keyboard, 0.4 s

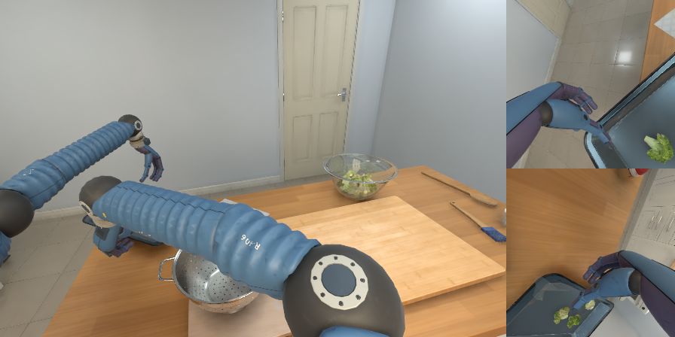R -378 444 532, 0 61 79, -60 64 -49, 46, tips 15 11 144, 23 72 142, 6 72 142, -10 76 137. L -483 445 890, -17 91 -38, -38 -42 -82, 54, tips 15 -7 144, 23 -76 142, 6 -76 142, -11 -77 137. Camera 559, -3 43 90, 100 7 0

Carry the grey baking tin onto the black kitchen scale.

R> a12 r49 s27 ring 0 -2 0 L> d1 r46
